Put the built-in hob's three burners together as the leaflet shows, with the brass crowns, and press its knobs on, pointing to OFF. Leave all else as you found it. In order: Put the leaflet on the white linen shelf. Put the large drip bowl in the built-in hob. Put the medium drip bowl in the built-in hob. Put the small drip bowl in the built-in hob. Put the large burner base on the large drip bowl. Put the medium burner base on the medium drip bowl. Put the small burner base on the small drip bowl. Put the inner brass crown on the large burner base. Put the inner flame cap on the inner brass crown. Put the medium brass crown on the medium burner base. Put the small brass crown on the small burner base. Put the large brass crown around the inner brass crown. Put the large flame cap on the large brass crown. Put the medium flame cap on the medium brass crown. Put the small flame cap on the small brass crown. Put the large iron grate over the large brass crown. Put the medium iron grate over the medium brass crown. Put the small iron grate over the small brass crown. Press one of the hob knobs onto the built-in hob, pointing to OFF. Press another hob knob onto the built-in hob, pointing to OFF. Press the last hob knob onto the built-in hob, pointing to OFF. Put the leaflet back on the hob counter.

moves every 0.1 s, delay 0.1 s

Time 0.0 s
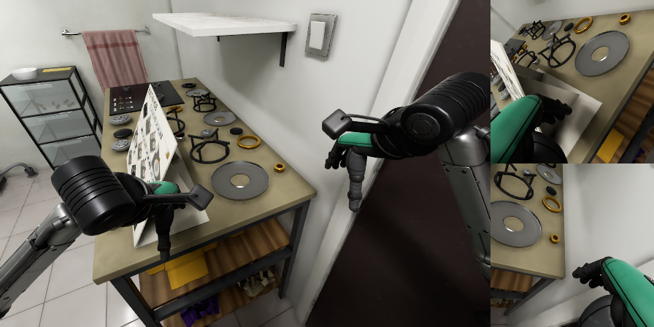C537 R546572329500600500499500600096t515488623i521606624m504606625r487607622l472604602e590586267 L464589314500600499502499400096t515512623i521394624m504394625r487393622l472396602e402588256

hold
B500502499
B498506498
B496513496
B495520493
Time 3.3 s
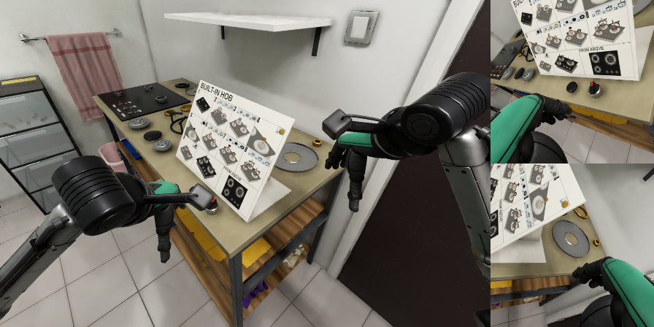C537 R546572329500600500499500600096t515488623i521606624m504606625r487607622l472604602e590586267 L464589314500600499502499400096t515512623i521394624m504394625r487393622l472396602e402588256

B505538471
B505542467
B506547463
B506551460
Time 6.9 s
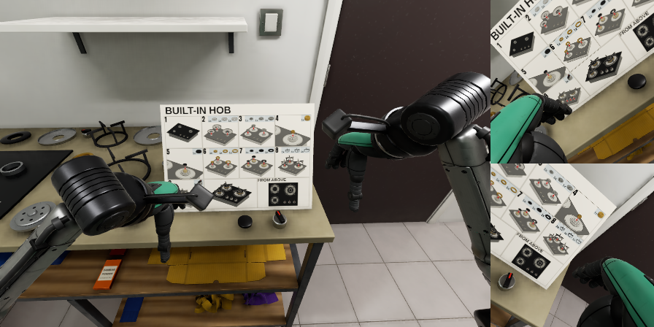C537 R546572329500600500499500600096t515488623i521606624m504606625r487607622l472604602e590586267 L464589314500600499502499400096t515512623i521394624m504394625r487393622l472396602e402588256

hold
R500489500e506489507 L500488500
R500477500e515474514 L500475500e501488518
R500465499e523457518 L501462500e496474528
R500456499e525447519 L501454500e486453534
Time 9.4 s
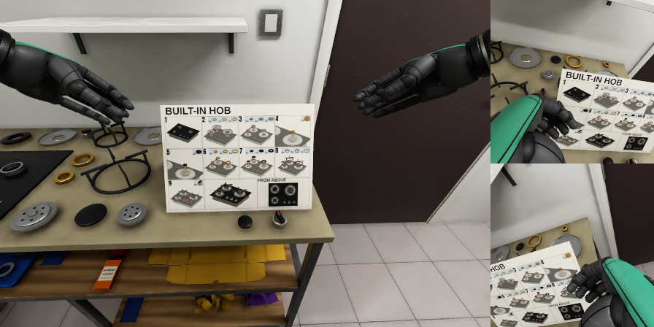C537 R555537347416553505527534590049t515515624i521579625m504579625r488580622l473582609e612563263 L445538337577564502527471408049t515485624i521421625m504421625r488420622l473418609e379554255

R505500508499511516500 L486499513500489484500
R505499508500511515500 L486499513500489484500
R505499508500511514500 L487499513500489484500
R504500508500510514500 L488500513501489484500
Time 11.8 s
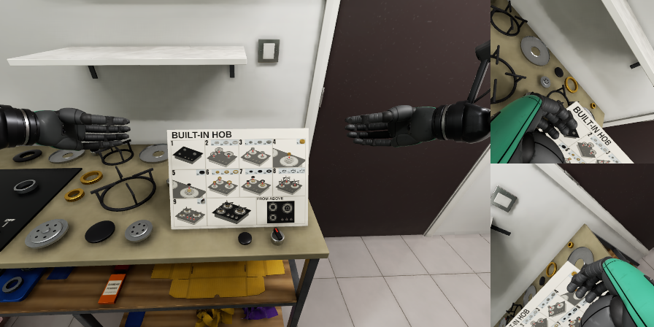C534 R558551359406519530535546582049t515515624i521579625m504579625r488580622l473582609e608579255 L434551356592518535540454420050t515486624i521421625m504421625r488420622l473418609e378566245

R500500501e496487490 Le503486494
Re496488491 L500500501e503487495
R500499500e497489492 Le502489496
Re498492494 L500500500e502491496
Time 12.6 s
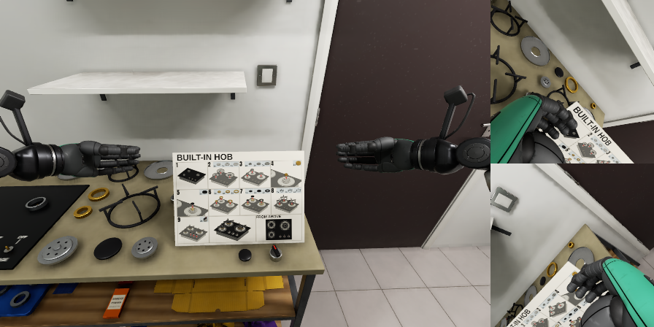C532 R558563363406518530535546582049t515515624i521579625m504579625r488580622l473582609e606584254 L434563360592519535540454420050t515486624i521421625m504421625r488420622l473418609e379570245

hold
hold
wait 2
B504500500
B510499500
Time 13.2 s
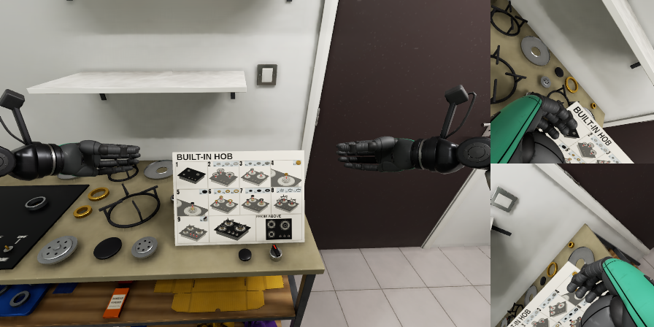C532 R558563363406518530535546582049t515515624i521579625m504579625r488580622l473582609e606584255 L434563360592518535540454420050t515486624i521421625m504421625r488420622l473418609e379570245

B518499500
B526499501
B532499501
B536498501
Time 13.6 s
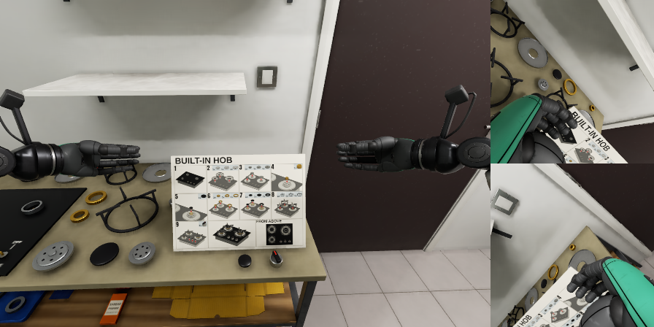C532 R558562363406518530535546582049t515515624i521579625m504579625r488580622l473582609e606584257 L434562360592518535540454420050t515486624i521421625m504421625r488420622l473418609e379570248

B538498501
B538498501
B537498501
B535498501
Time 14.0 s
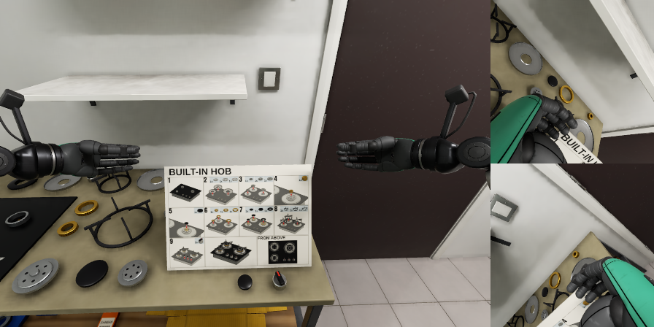C532 R558563363406518530535546581049t515515624i521579625m504579625r488580622l473582609e606584256 L434563360592519535540454420050t515486624i521421625m504421625r488420622l473418609e379570247

B530499500
B524499500
B517499500
B509500501
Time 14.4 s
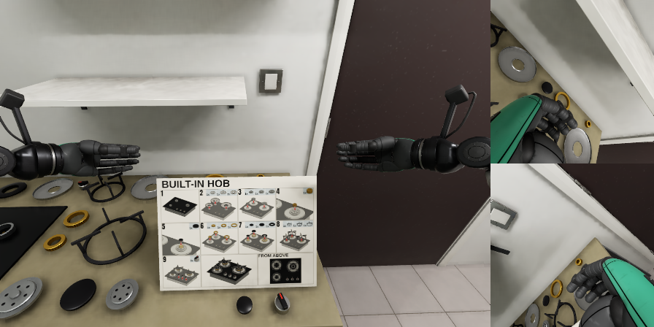C532 R558563363406519530535546581049t515515624i521579625m504579625r488580622l473582609e606584254 L434563360592519535540454421050t515486624i521421625m504421625r488420622l473418609e380570245

hold
hold
hold
hold
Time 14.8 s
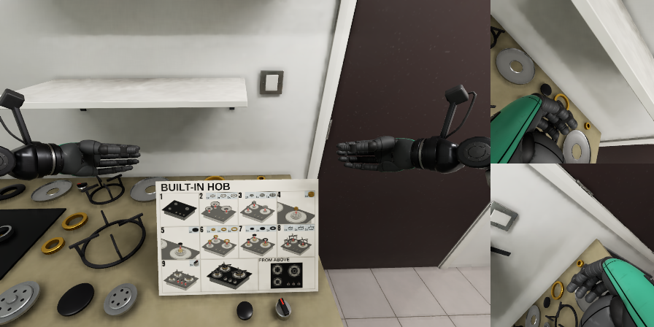C532 R558562363406518530535546582049t515515624i521579625m504579625r488580622l473582609e606584254 L434563360592518535540454420050t515486624i521421625m504421625r488420622l473418609e379570245

hold
R499510498 L501510498
R498521493 L501521492
R497532488 L501533487
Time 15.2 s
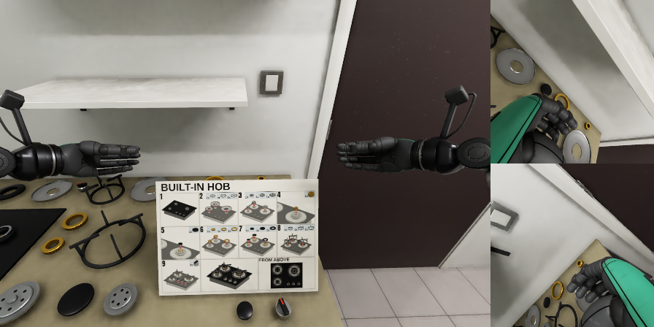C532 R557566362406518530535546581049t515515624i521579625m504579625r488580622l473582609e606586251 L434566359592519535540454421050t515486624i521421625m504421625r488420622l473418609e379571242

R497540485 L502540485
R496546485 L502546485
R496548485 L502548485
R496548485500501500500 L503549484
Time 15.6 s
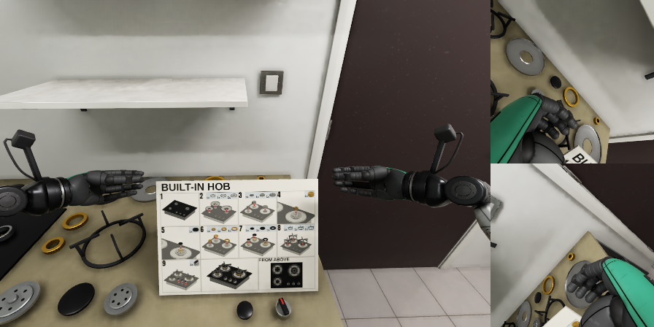C532 R556583356406518530535546582049t515515624i521579625m504579625r488580622l473582609e603593240 L435583353592518535540454420050t515486624i521421625m504421625r488420622l473418609e380576234

R496547486 L503547484
R494544489 L505544488
R491539493t500504500i500497500m500498500r500497500l500498500 L509540494t500497500i500503500m500503500r500503500l500501500
R485527497t500506500i500495500m500495500r500495500l500496500 L515528498t500495500i500505500m500505500r500505500l500504500
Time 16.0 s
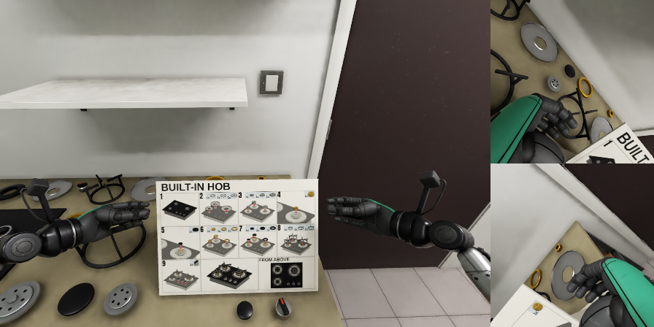C532 R554603350407518530536546581049t515515624i521579625m504579625r488580622l473582609e598598231 L437603347592518535539454420049t515485624i521421625m504421625r488420622l473418609e384582228

R480515499t500506500i500495500r500495500 L521514500t500495500i500505500m500505500r500505500
R479505500t500505500i500495500m500495500r500495500l500496500 L522505501t500496500i500505500m500505500r500505500l500504500
R481501500t500504500i500495500m500496500r500495500l500496500 L519501501t500496500i500505500m500505500r500505500l500504500
R488499499t500504500i500495500m500496500r500495500l500496500 L512499500t500496500i500505500m500505500r500505500
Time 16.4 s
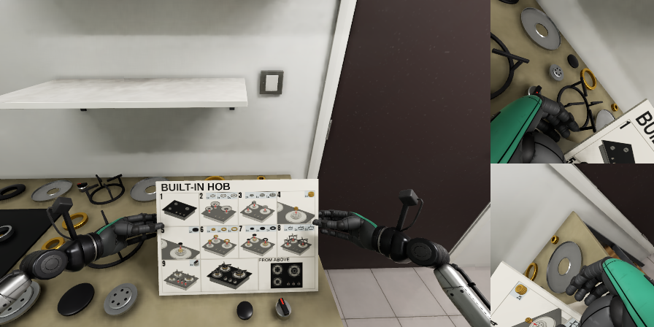C532 R545609350407519530536546581036t515522624i521573626m504573625r488574622l473577609e594600231 L445609347592518535540454420038t515480624i521427625m504427625r488426622l473422609e387587229

Rt500504500i500495500m500496500r500495500l500496500 Lt500496500i500505500m500505500r500505500l500504500
Rt500504500i500494500m500496500r500495500l500496500 Lt500496500i500505500m500505500r500505500l500504500
R500500500t500504500i500494500m500496500r500495500l500496500 Lt500496500i500505500m500505500r500505500l500504500
Rt500504500i500494500m500496500r500495500l500496500 Lt500495500i500505500m500505500r500505500l500504500
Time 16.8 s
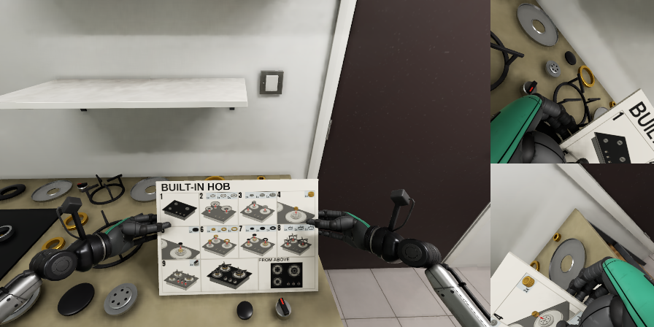C532 R543609349407519530536546581026t515526624i521566626m504568625r488567622l473572609e594601231 L447609347592518535540454420027t515476625i521433626m504434625r488433622l473427609e388587229

Rt500505500i500494500m500496500r500495500l500495500 Lt500495500i500506500m500505500r500505500l500505500
Rt500504500i500494500m500496500r500495500l500495500 Lt500495500i500506500m500505500r500505500l500505500
Rt500504500i500494500m500496500r500495500l500495500 Lt500495500i500506500m500505500r500505500l500505500
Rt500505500i500494500m500496500r500495500l500494500 Lt500495500i500506500m500505500r500505500l500505500
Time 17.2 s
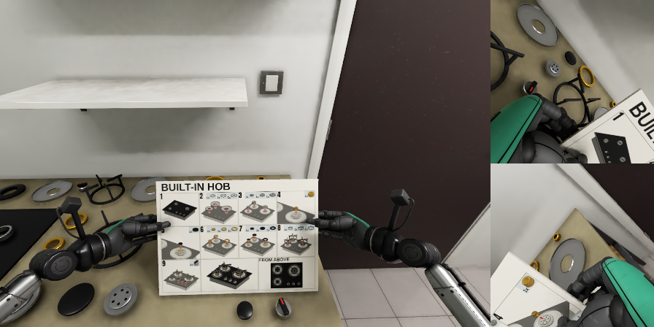C532 R543609349407519530536546581015t515531625i521558626m504563625r488561622l472566609e594601231 L447609347592518535540454421015t515470625i521440626m504440625r488439622l473433609e388587229

Rt500505500i500494500m500496500r500495500l500494500 Lt500495500i500506500m500505500r500505500l500506500
R500500500t500505500i500494499m500495500r500494500l500494500 Lt499495500i500506500m500505500r500505500l500506500
Rt500505500i500498499m500495500r500494500l500494500 Lt499500500i500505500m500505500r500505500l500506500
Rt500501500m500495500l500494500 Lt500497499i500502499m500500499r500507500l500508500
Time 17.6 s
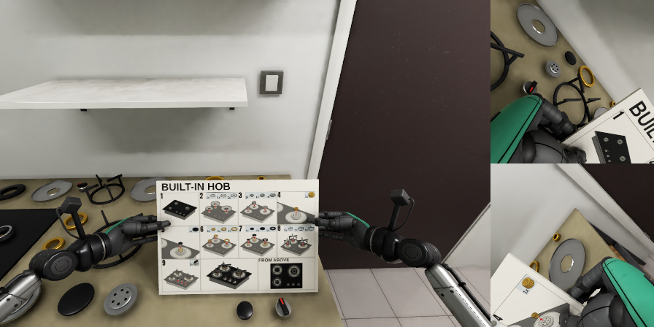C532 R543609350407519530536546581004t515536625i521553626m504558625r488554622l472559610e594601231 L447609347592518535540454421004t515465625i521447626m504446626r488445622l472440610e388587229

Rm500495500r500499499l500495500 Lt501487495i499507496m500501498l500508500
Rt500500499m500495500l501500499 Lt502477491i499511494m500503497
Rt501508497i500497499m500500499r500498499l501497499 Lt503474489i499511495m500505498r501505498l501503499
R500499500t502518494i499493497m500499498 Li499510496r501506497l502505498
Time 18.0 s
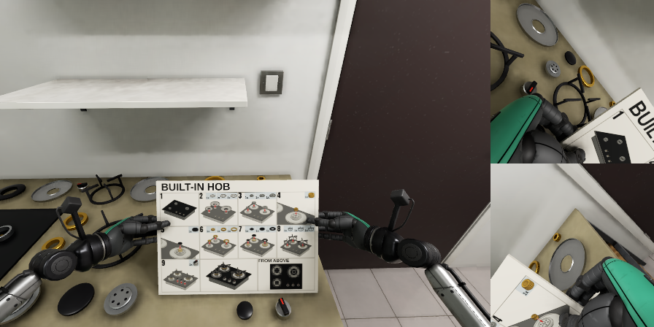C532 R543609350406519530535546581002t515535625i521553625m504552625r487553621l472556610e594601231 L447609347592518535539454420000t515464624i521450624m504448623r487449623l471445611e388587229

R500496500t503526490i499488495m500497497r501497499l501498499 L499497500499500500500
R500493500t503527489i499488495m500495498r501496498l501497499 L499493500
R501488500r501495498 L499488500
R501482499t502524490i499486494r500496498 L500483500i500511495l502503499e494493502
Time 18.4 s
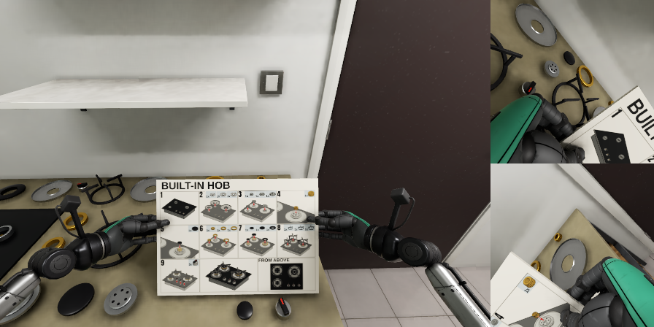C532 R543607349406518530535546581000t515540624i521553625m504553624r488552621l472555609e594600232 L447607347592518535539454420000t515463624i520449625m504449624r487450622l472447610e387586230

R501472499i498485493 L500472500
R501465499i498484493 L499464500
R500467499 L499466500i499513494
R500474499 L499473499t502478491
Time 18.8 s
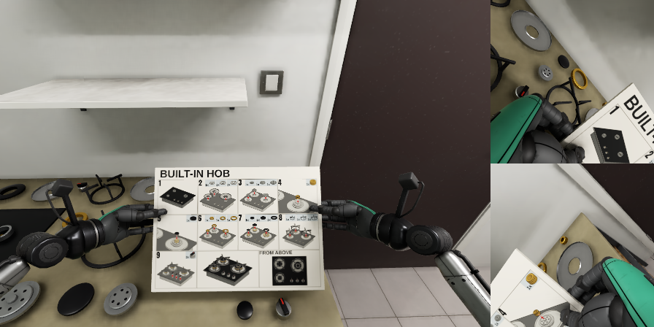C532 R543595349406518530535546581000t516540624i522553626m504552624r487551621l472553609e597598235 L447595347592519535539454420000t516462623i520448625m504449624r488451621l473449609e384582231

R501485500 L500485499
R501494500
hold
L499499500
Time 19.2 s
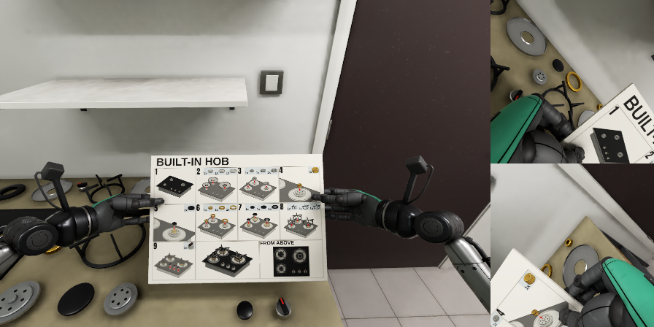C532 R543590349406518530535546581000t517539624i525553626m504552624r487551621l472553609e597598236 L447590347592518535539454420000t515462624i519448625m504449624r488451622l472448609e383581231

Lt502478491i501512495m501504498l500501500
Rt499524490i495483492l501499500
B501504500
B503515500
Rt503523490i503484493m501495497r501498500 Lr500503499l501502499 B507530501
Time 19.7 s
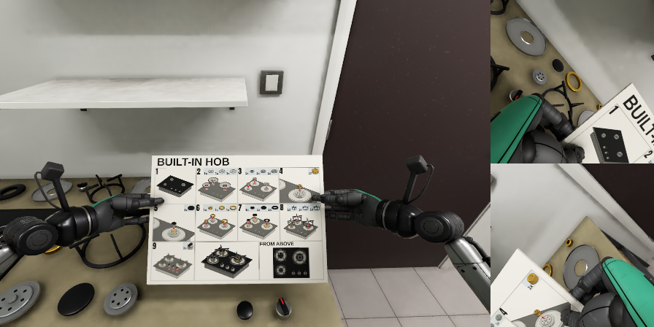C532 R543590350406518530535546581000t513540624i516553625m504552624r487551621l473553609e595598236 L447589347592519535539454420000t515462624i519448625m505449624r488452621l472449609e381581232

B511544502
Rl499500500 B513551502
B512552501
B511545501
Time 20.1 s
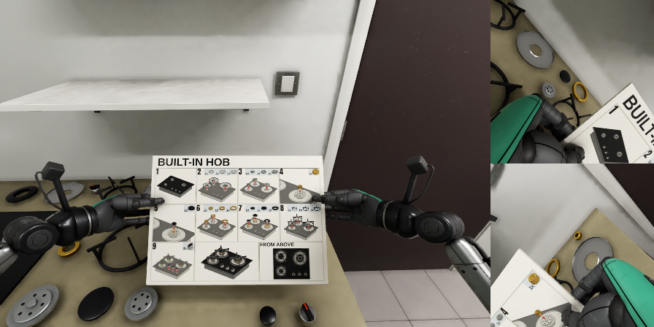C532 R543590349406518530535546581000t513540624i516553625m504552624r488551621l473553609e595598236 L447590347592518535539454420000t515462624i519448625m505449624r487452622l472450609e381581232

B508533501
B504517501
hold
hold
